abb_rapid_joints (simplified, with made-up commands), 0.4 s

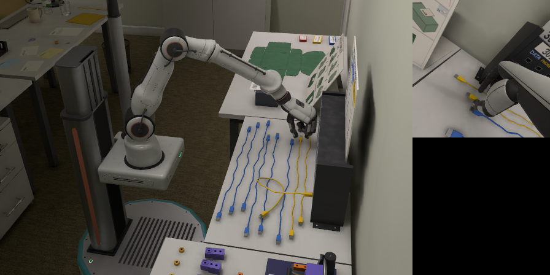R joints -19 20 102 -32 26 34, 698 212 40, 2 5 -100, 100 1 2, 12, tips 21 42 176, 22 89 178, 9 62 106, -14 57 94, -30 55 84. Torso joints 354. Base. Camera 720 -1508 1144, -21 81 -55, 97 23 -3
MoveAbsJ [-19.4,20.3,102.0,-31.9,25.5,34.2], v10, fine, tool0;
g_MoveTo 12.2;
Set_thumb [21.4,42.2,176.3];
Set_index [21.8,89.2,177.9];
Set_middle [8.9,62.2,105.7];
Set_ring [-14.2,57.2,93.6];
Set_little [-30.3,55.4,84.3];
Set_torso [353.9];
Set_base [0.0,0.0,0.0];

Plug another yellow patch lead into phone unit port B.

MoveAbsJ [-19.6,21.8,102.6,-33.4,23.3,36.9], v50, fine, tool0;
g_MoveTo 10.0;
Set_thumb [20.9,43.1,176.6];
Set_index [21.3,89.1,178.2];
Set_middle [9.0,61.8,105.3];
Set_ring [-14.2,57.1,93.7];
Set_little [-30.1,55.4,84.6];
Set_base [0.1,0.0,0.0];
